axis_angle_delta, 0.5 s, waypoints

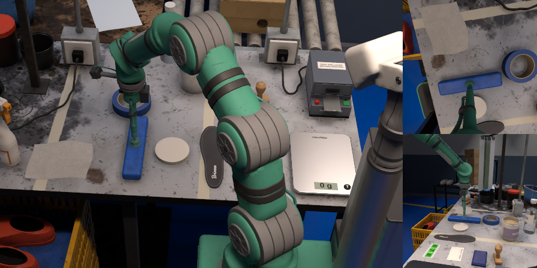R 371 -458 828, 0 0 -100, 0 -100 0, 0. Camera 186 786 2133, 0 -70 -71, -100 -4 3

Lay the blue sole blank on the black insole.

position: -2.0 1.6 4.4; rotation: 0.17 0.36 0.92 1.1
